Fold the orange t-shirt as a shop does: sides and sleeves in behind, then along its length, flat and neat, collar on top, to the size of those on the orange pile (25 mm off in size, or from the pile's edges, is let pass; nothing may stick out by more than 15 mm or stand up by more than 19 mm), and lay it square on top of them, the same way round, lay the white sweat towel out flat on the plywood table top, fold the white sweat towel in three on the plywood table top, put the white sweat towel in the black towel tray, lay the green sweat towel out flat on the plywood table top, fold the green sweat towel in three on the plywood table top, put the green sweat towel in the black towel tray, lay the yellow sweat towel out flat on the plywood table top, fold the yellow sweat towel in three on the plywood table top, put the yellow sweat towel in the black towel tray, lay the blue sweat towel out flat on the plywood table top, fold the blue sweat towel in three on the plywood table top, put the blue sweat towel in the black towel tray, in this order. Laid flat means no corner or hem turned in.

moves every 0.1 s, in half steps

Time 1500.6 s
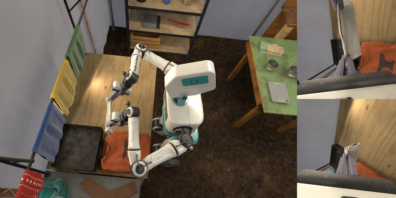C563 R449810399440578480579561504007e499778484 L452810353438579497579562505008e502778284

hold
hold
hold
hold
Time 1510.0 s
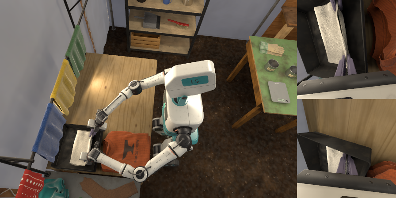C563 R413871353460588475592539493007e493804423 L410870308461592503592539493008e507804279

R511510500500500496500 L508508499
hold
hold
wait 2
R503498501500500496525 L502494499499500498524
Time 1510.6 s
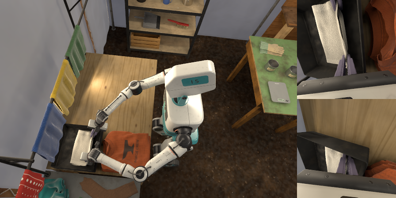C563 R415871352461589475592538493007e493805423 L411871308463593503592537493008e507804280

R504492500 L502490499
R504494500500500496500 L500492500501498497500
L500496500
hold
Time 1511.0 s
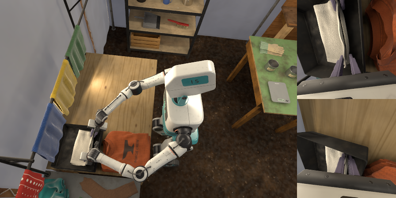C563 R415870353464590475593536493024e493804422 L412870308464593503593536494032e507803280

hold
hold
hold
hold
R502492499499500498500 L504494499499502498500
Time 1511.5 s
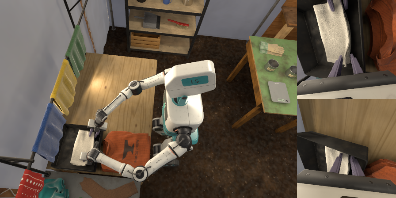C563 R415870353464590475593536493032e493804422 L412870308464593503593536494032e506803280

R506484500500500496500 L508486499499502496500
R509480501500500496500 L510482498499500496500
R511478500500500496503 L511480500500500496503
R511476500 L511478500500500494500
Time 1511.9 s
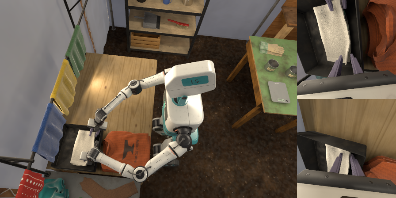C563 R417866353467591475594533493032e493802423 L414866307467594503594533493032e506801279

R510474498499500496500 L509476501499500496504
R509472501 L509474501
R509470501500500500500e494486517 L510472498
R509468501499500503500e489480522 L509468501501500502500
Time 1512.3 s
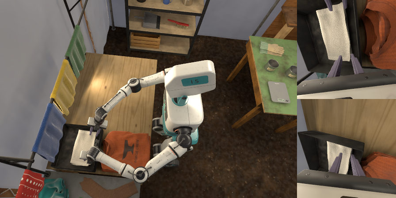C563 R419860353468591475595532493035e491799425 L416861307468595502595532492036e507799278

R509466501499500503503e493486520 L507466501
R508466503e496490517 L507464501501500502500
R509464501499500503500e493486516 L508462503501500502504
R508464503 L510464503
